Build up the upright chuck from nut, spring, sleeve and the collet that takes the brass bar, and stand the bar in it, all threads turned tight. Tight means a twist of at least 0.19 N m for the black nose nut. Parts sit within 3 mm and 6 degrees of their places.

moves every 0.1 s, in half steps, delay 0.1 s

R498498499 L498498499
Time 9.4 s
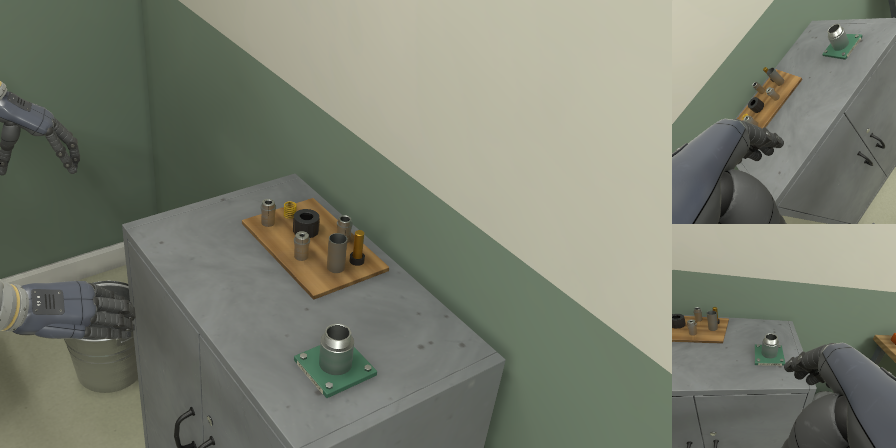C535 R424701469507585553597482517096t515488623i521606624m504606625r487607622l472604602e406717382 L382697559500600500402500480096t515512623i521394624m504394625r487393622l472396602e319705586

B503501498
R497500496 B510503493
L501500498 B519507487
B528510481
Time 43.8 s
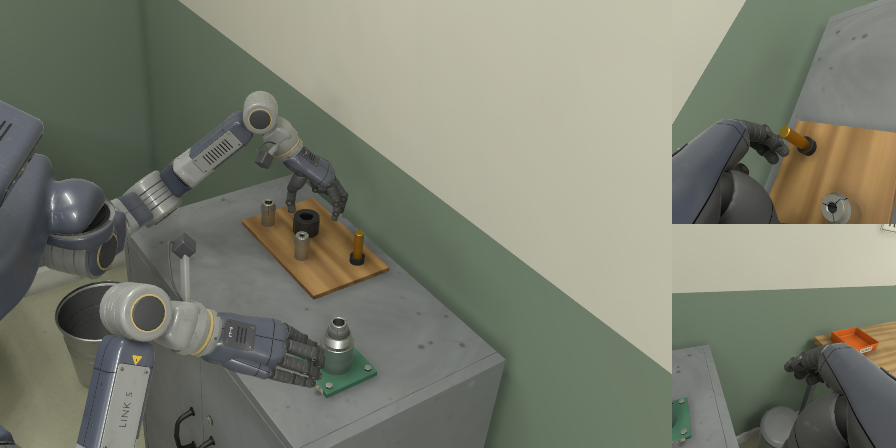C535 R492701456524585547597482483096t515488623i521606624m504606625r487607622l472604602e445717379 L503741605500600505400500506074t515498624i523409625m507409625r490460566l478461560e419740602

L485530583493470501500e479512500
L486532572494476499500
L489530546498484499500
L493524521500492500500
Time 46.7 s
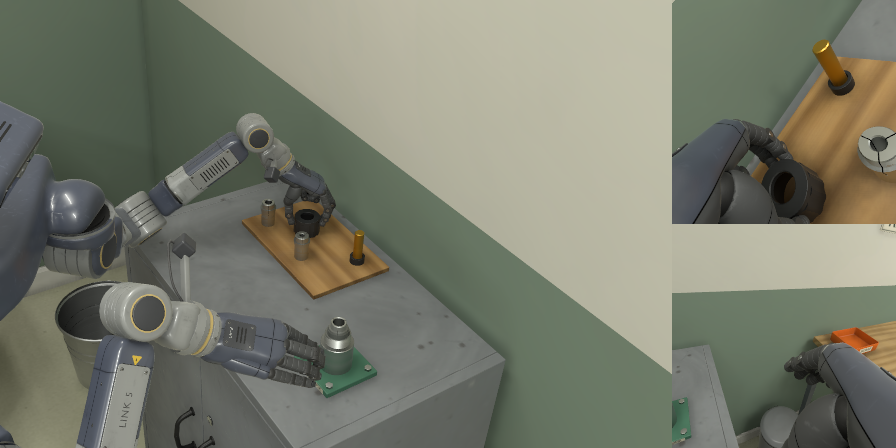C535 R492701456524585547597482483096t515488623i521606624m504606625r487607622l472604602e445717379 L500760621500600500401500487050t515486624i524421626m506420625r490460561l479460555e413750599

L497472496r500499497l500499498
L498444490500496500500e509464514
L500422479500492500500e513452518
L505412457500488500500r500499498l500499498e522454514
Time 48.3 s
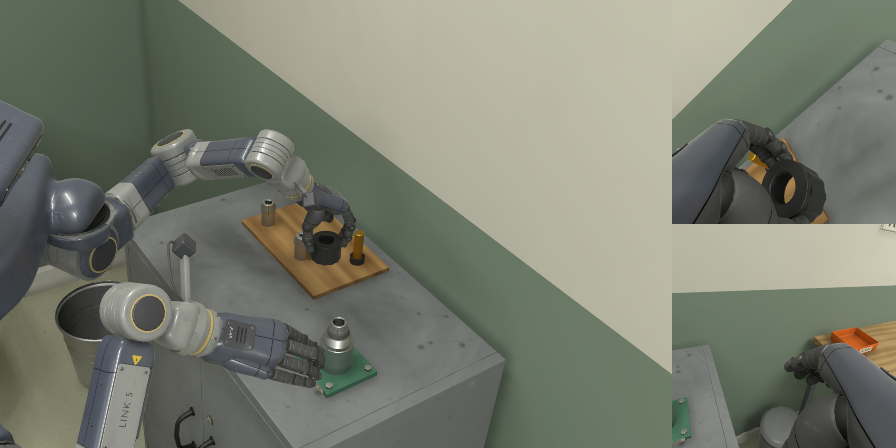C535 R492701456524585547597482483096t515488623i521606624m504606625r487607622l472604602e445717379 L510731558500600501413500451050t515486624i524421625m506420625r490458556l478458551e436713600

L515496390500484500500e597490434
L515498390498484499500e596498422
L514498394498484499500e583488417
L512500405500486500500e564476423
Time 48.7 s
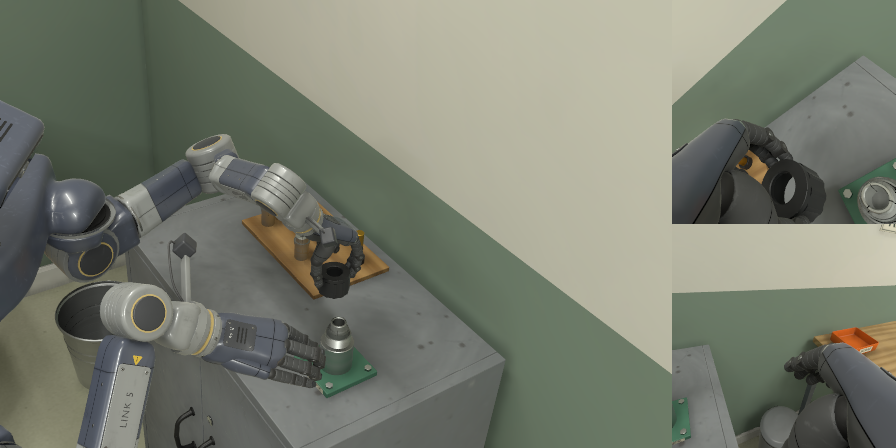C535 R492701456524585547597482483096t515488623i521606624m504606625r487607622l472604602e445717379 L514731535500600500420500440050t515486624i524421625m506420625r490458556l478458551e455706586

L508502421500490500500e542464434
L505504448500494500500e525478457
L501506473e514496478
L500504491e506502492
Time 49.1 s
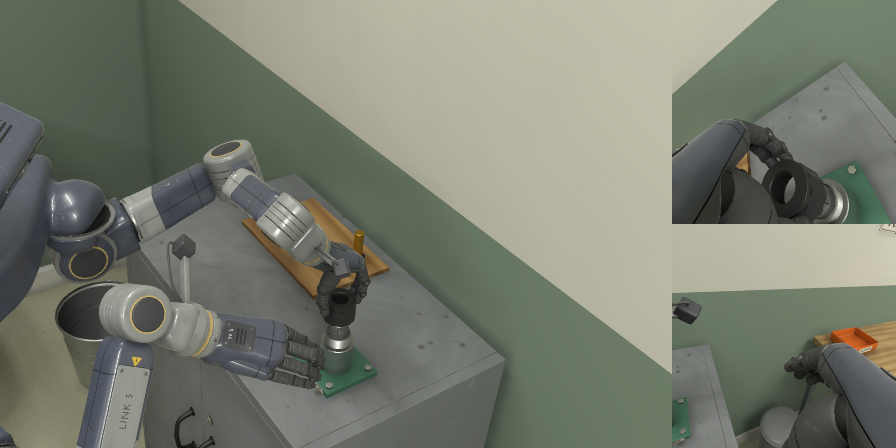C535 R492701455524585547597482483096t515488623i521606624m504606625r487607622l472604602e445717379 L516732520500600501424500435050t515486624i524421625m506420625r490458556l478458551e465701572

L498500499e501500498
L497498501
hold
hold
Lt503478496i498512498r499499500
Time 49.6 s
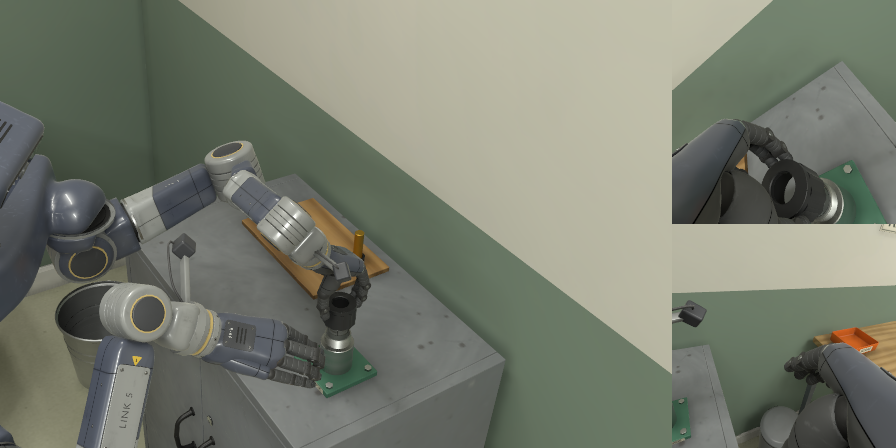C535 R492701455524585547597482483096t515488623i521606624m504606625r487607622l472604602e445717379 L516733519500600500424500435050t515486624i524421625m506420625r490458556l478458551e466701571

hold
L496498503
hold
hold
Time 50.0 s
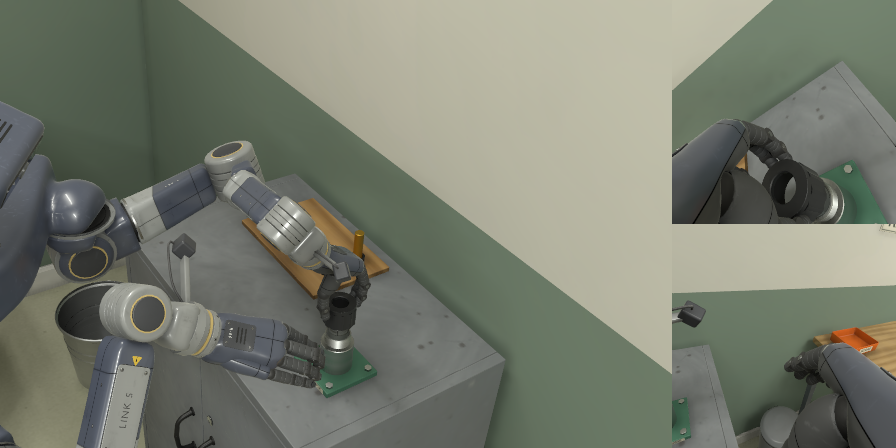C535 R492701455524585547597482483096t515488623i521606624m504606625r487607622l472604602e445717379 L516733520500600500424500435050t516486624i523421625m506421625r489457556l478458551e465701572

L498496499
hold
L498502499t500477496m501510498
L497510501e499500502
L496520500e498500504
L496528500e497500505
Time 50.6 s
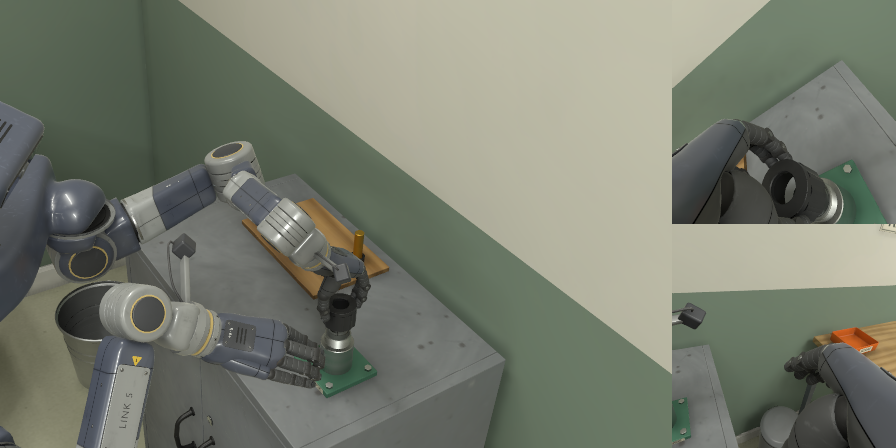C535 R492701455524585547597482483096t515488623i521606624m504606625r487607622l472604602e445717379 L517735520500600500424500435050t515486624i523421625m507421625r489457556l478458551e465701572

L498528499e495494504
L498524499e496494503
L497518501e497494501
L496514500
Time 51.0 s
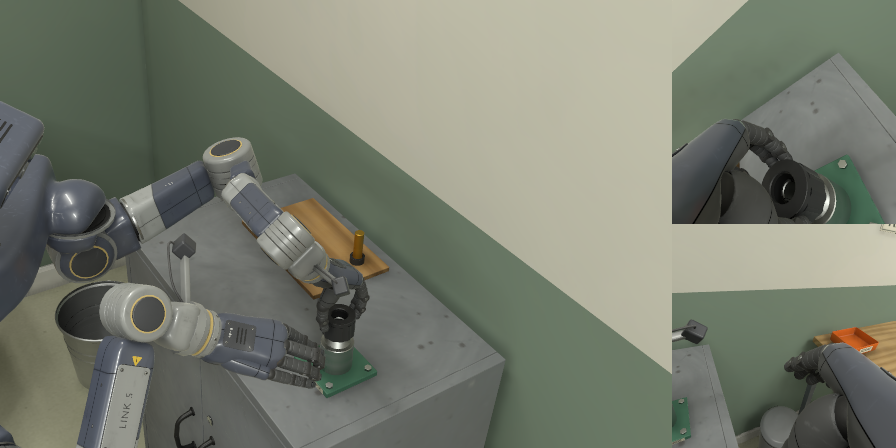C535 R492701455524585547597482483096t515488623i521606624m504606625r487607622l472604602e445717379 L516741519500600500424500435050t515486624i523421625m507420625r489457556l478458551e464700573

L497510501
L497510501
L498506499
L498502499
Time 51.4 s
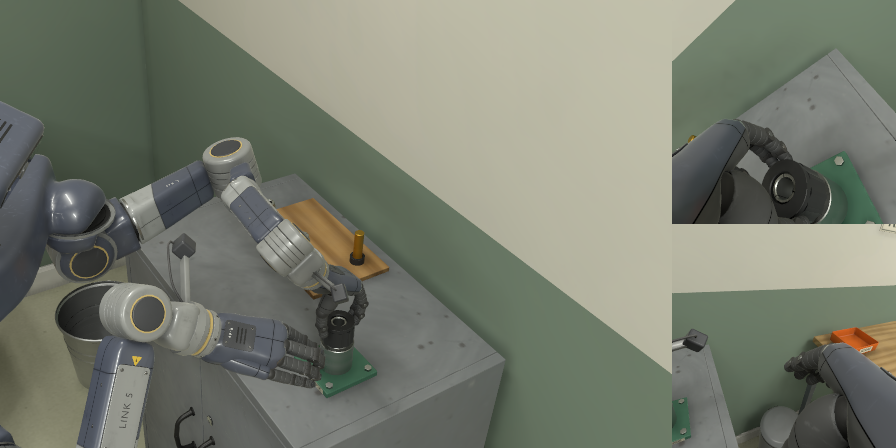C535 R492701455524585547597482483096t515488623i521606624m504606625r487607622l472604602e445717379 L516744519500600500424500435050t515486624i523421625m507420625r489457556l478458551e464701573

hold
hold
L497500501500522500500t502478496
L497500501500548500500
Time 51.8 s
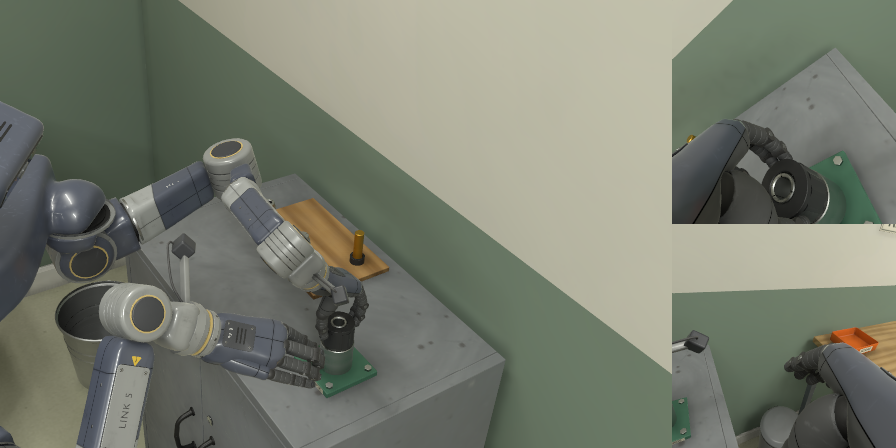C535 R492701455524585547597482483096t515488623i521606624m504606625r487607622l472604602e445717379 L517744519500600500423500437050t515486624i523421625m507420625r489457556l478458551e464701573

L497500501500578500500t502479496i499511498m500509498e456522561
L497500501500598500500
L497500501498606499500e443550565
L497500501498606499500e447546553
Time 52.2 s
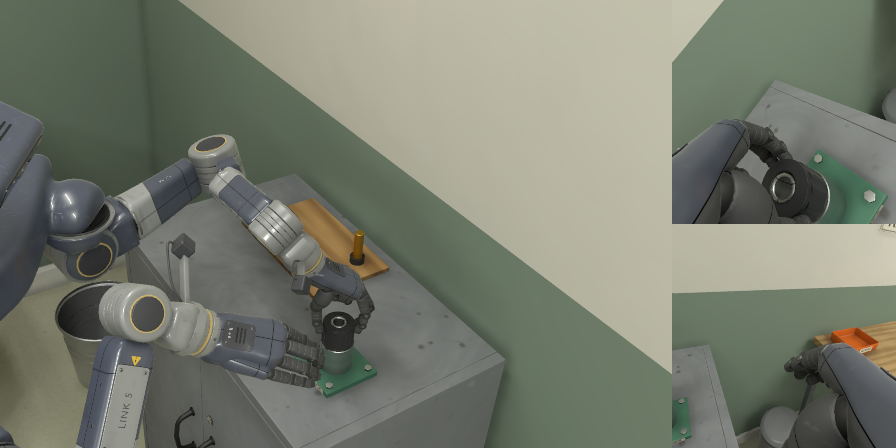C535 R492701455524585547597482483096t515488623i521606624m504606625r487607622l472604602e445717379 L516745519499600501400500492050t516486624i524421625m507420625r489457556l478458551e456706585

L497500501498602499500e461542536
L497500501500598500500t500478496i498513499m500510498
L498500499500598500500
L498500499499600502500
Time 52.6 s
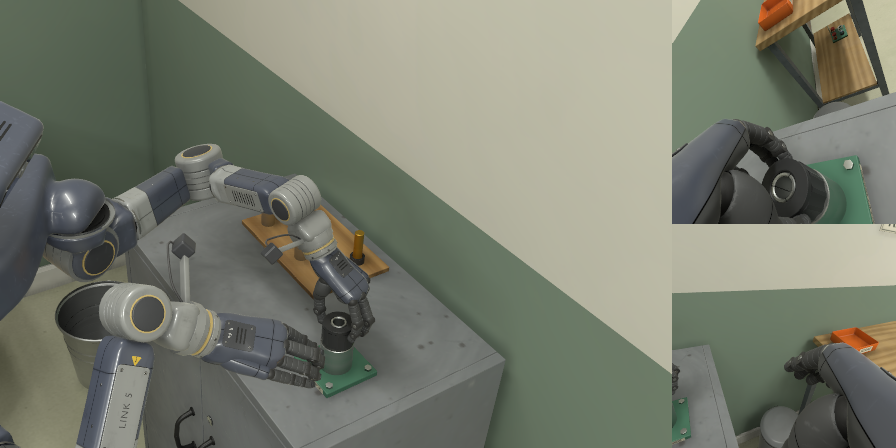C535 R492701455524585547597482483096t515488623i521606624m504606625r487607622l472604602e445717379 L516745520500600501422499563050t516485624i524420625m507420625r489457556l478458551e448715593

L498500499500602500500e538530468
L498500499500606500500
L498500499500610500500t499479496e558488442
L498500499500610500500
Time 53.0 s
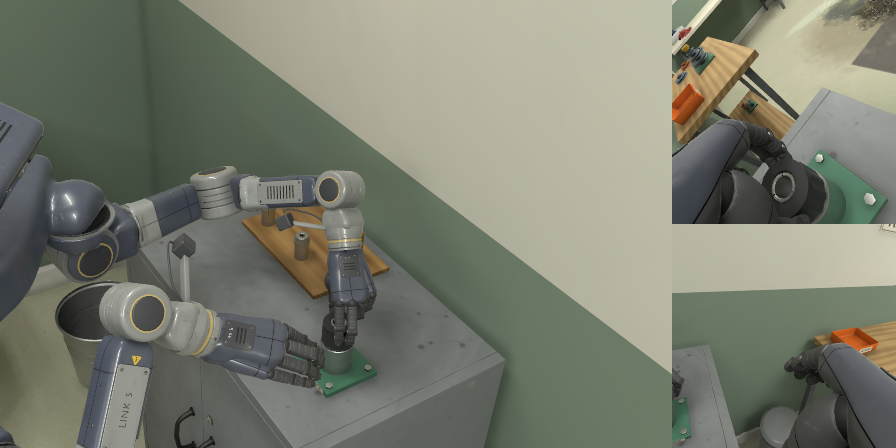C535 R492701455524585547597482483096t515488623i521606624m504606625r487607622l472604602e445717379 L516745520500600500488500599050t516486624i523421626m507420625r489457556l478458551e456723586

L498500499501600498500
L498500499501580498500e546478434
L498500499501552498500t500488499i499507499m500505499
L498500499503524499500t500499500i500501500m500501500e516480474
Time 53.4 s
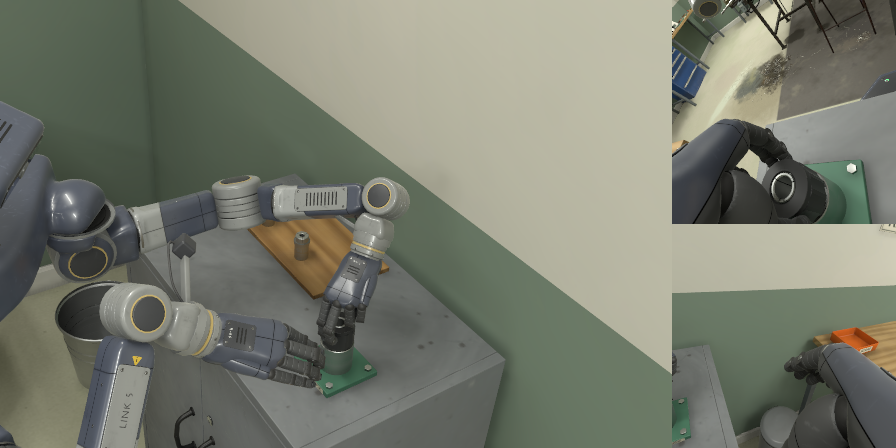C535 R492701455524585547597482483096t515488623i521606624m504606625r487607622l472604602e445717379 L516745520500600499552501586050t515486624i523421626m507420625r489457556l478458551e467718572

L498500499503508499500t500501500i500498500m500498500
Lt500502500i500497500m500497500e498488499
L497500501500488500500t500503500i500496500m500496500
L500498500500466500500t500505500i500495500m500495500r500501502l500501501e483502527
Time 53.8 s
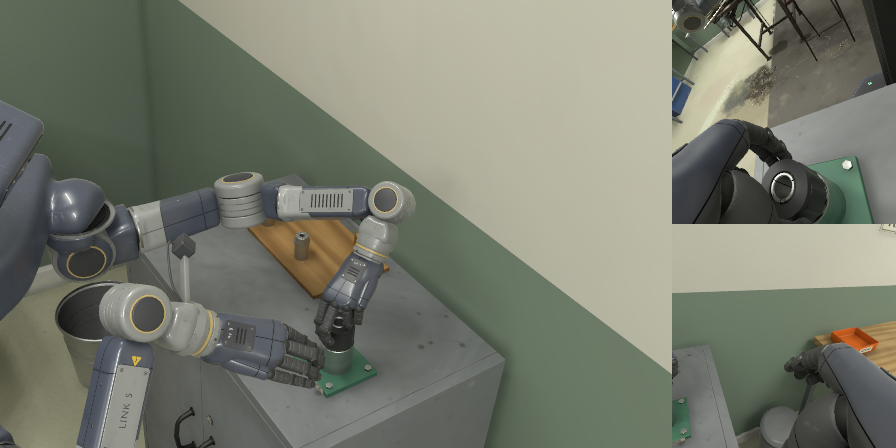C535 R492701455524585547597482483096t515488623i521606624m504606625r487607622l472604602e445717379 L516745519500600500557500582056t516489624i523418626m507418625r489457556l478458551e469715569

L497498501500440500500t500504500m500497500r500502503l501502503
L496498503501414498500t499502500r501503505l501502505
L497498501501396498500r500501506
L498498499498390499500e434504569
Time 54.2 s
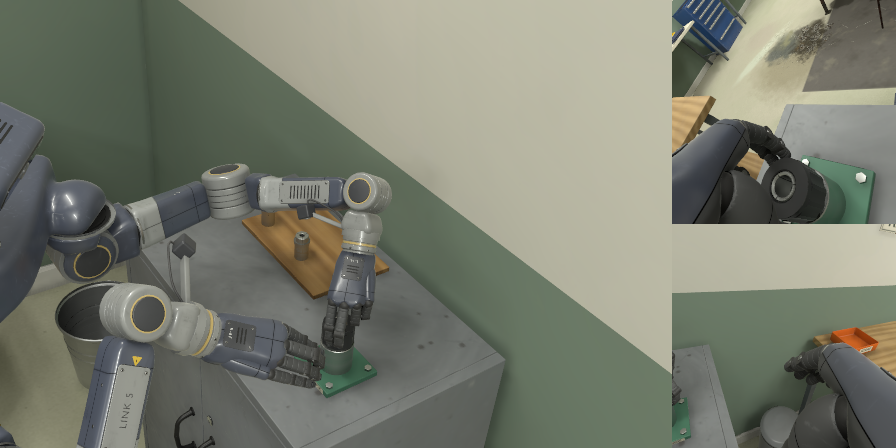C535 R492701455524585547597482483096t515488623i521606624m504606625r487607622l472604602e445717379 L517745520500600501509499600063t515493624i523414626m507414625r490459560l479461555e462717580

L498498499498392499500r500500504l500500502
L496498498498398499500r500500502
L496498498498404499500r500500502l500500502e461450527
L496498498500406500500
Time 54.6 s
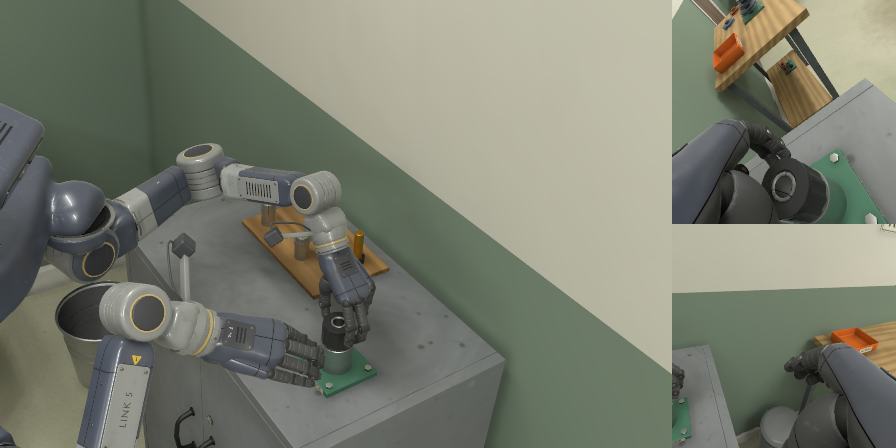C535 R492701456524585547597482483096t515488623i521606624m504606625r487607622l472604602e445717380 L516745520500600501436500577063t515493624i523414626m507414625r490459565l478461557e449715592

L496498498500408500500l501500502e502454492
L498500499498404499500e531496476
L501500498498398499500e554506458
L501498498500394500500
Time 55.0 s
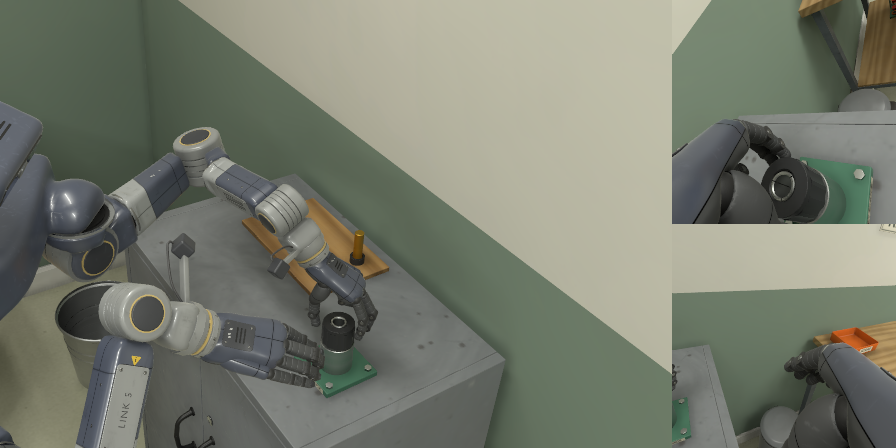C535 R492701455524585547597482483096t515488623i521606624m504606625r487607622l472604602e445717379 L516745520500600500401500516063t515493624i523414626m507414625r490459566l479461559e448706592

L498498499500392500500t500499500m500501500e569474426
L496496498500404500500t500495500i500504500m500505500
L496498498500424500500e547482437
L497498501502452501500t500495500i500504500m500505500
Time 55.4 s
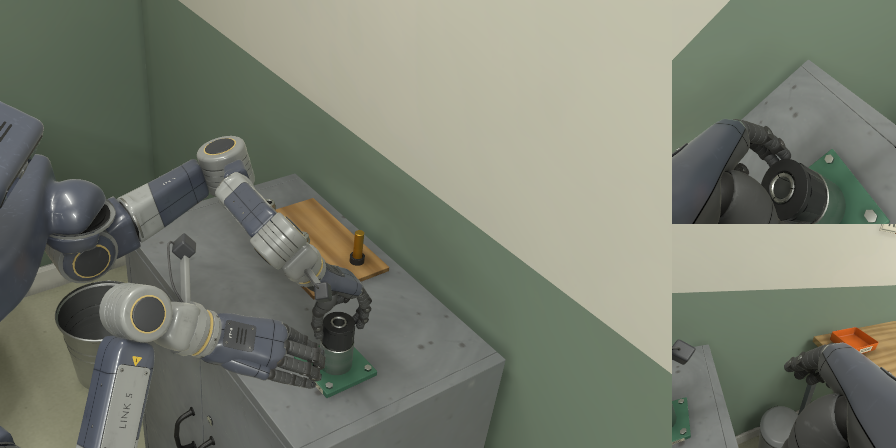C535 R492701455524585547597482483096t515488623i521606624m504606625r487607622l472604602e445717379 L517745519501600499415500447059t515490624i523416626m507417625r490459566l479461559e461703579

Lt500496500i500505500m500505500
Lt500501500m499500500
L497500501500500500500t501496500i500501500m500502500
Lt501487499i500504500m500506499r500500498l500500498
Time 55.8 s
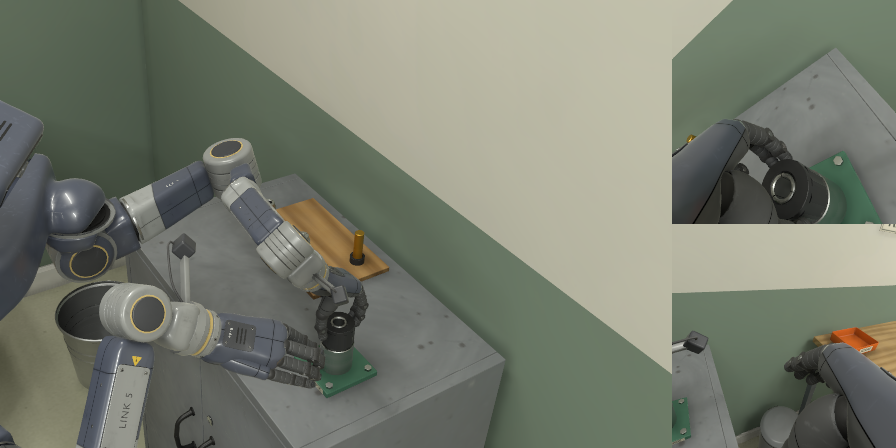C535 R492701455524585547597482483096t515488623i521606624m504606625r487607622l472604602e445717379 L517745520500600500424500435054t515489624i524420626m506419626r490459566l479461559e464701574

Lt501478497i499508499m500510498r500500497
Lt501478496i499510498m499510497l501500497
L498498499500506500500t501477496i499512498m499513497r500500497
L497498501500524500500r500500497l501499498
L497498501500550500500l500500498
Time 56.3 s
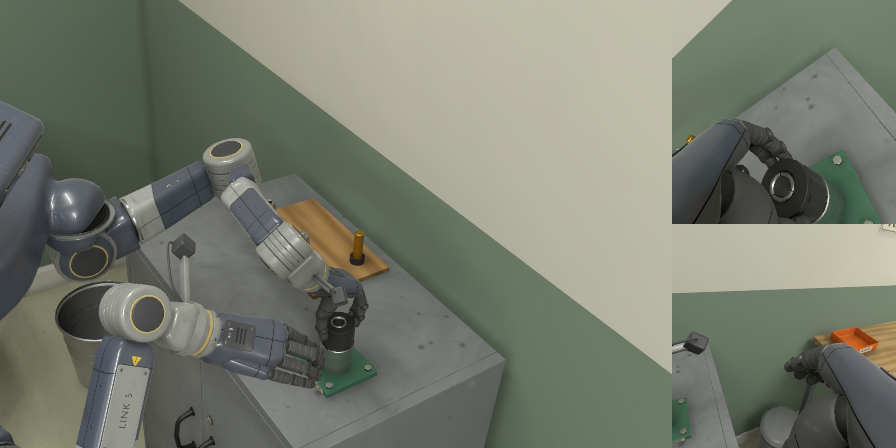C535 R492701455524585547597482483096t515488623i521606624m504606625r487607622l472604602e445717379 L516745519500600500423500436050t515486624i523421625m506421625r490459563l479461557e464701574

L497500501500578500500r500500497l500500498e460540558
L497500501500600500500
L497498501500606500500r500499497l500499498
L497500501500606500500
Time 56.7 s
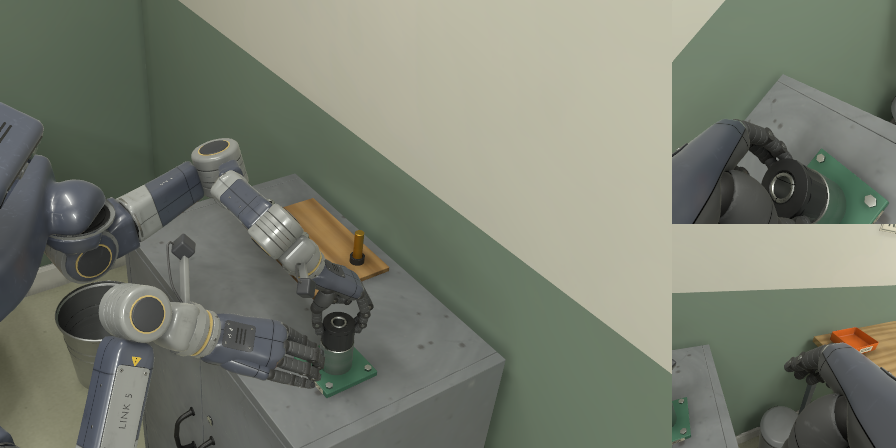C535 R492701455524585547597482483096t515488623i521606624m504606625r487607622l472604602e445717379 L516745519500600500401500485050t515486624i523421625m506421625r490460560l479460554e456708585

L498500499500604500500
L498498499498600499500r500499498l500499498
L497498501497600501500e506542492
L497498501500600500500
